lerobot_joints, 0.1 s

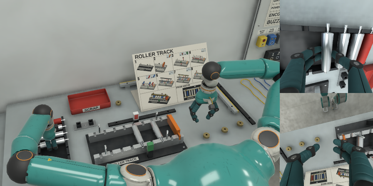R joints 125 76 -70 129 117 -93 3, 358 -155 172, 0 1 -100, 17 98 1, 35, tips 0 -26 145, 12 26 146, -12 26 146. L joints 95 98 -79 94 -83 64 18, 541 476 34, 26 0 -97, 97 -1 26, 22, tips 0 20 145, 12 -19 146, -12 -19 146. Torso joints 404. Base. Camera -404 377 1003, 75 -25 -62, -31 -95 0
{"right_j1.pos": 124.8, "right_j2.pos": 75.9, "right_j3.pos": -69.7, "right_j4.pos": 128.8, "right_j5.pos": 117.3, "right_j6.pos": -92.8, "right_j7.pos": 2.7, "right_grip.pos": 28, "right_thumb_x.pos": 0.0, "right_thumb_y.pos": -26.4, "right_thumb_z.pos": 144.8, "right_index_x.pos": 11.5, "right_index_y.pos": 25.8, "right_index_z.pos": 146.4, "right_middle_x.pos": -11.5, "right_middle_y.pos": 25.7, "right_middle_z.pos": 146.4, "left_j1.pos": 94.9, "left_j2.pos": 98.3, "left_j3.pos": -79.5, "left_j4.pos": 93.8, "left_j5.pos": -83.0, "left_j6.pos": 63.8, "left_j7.pos": 18.2, "left_grip.pos": 18, "left_thumb_x.pos": 0.0, "left_thumb_y.pos": 20.5, "left_thumb_z.pos": 144.9, "left_index_x.pos": 11.5, "left_index_y.pos": -18.9, "left_index_z.pos": 146.2, "left_middle_x.pos": -11.5, "left_middle_y.pos": -18.6, "left_middle_z.pos": 146.3, "t1.pos": 404.3, "forward.pos": 0.0, "left.pos": 0.0, "turn_left.pos": 0.0}

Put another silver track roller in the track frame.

{"right_j1.pos": 124.8, "right_j2.pos": 76.0, "right_j3.pos": -69.7, "right_j4.pos": 128.9, "right_j5.pos": 117.3, "right_j6.pos": -92.8, "right_j7.pos": 2.7, "right_grip.pos": 28, "right_thumb_x.pos": 0.0, "right_thumb_y.pos": -27.2, "right_thumb_z.pos": 144.7, "right_index_x.pos": 11.5, "right_index_y.pos": 25.1, "right_index_z.pos": 146.4, "right_middle_x.pos": -11.5, "right_middle_y.pos": 25.0, "right_middle_z.pos": 146.3, "left_j1.pos": 96.8, "left_j2.pos": 99.3, "left_j3.pos": -77.7, "left_j4.pos": 94.4, "left_j5.pos": -82.2, "left_j6.pos": 67.1, "left_j7.pos": 18.1, "left_grip.pos": 6, "left_thumb_x.pos": 0.0, "left_thumb_y.pos": 6.0, "left_thumb_z.pos": 139.4, "left_index_x.pos": 11.5, "left_index_y.pos": -7.9, "left_index_z.pos": 142.6, "left_middle_x.pos": -11.5, "left_middle_y.pos": -5.7, "left_middle_z.pos": 141.9, "t1.pos": 404.4, "forward.pos": 0.0, "left.pos": -0.1, "turn_left.pos": 0.0}
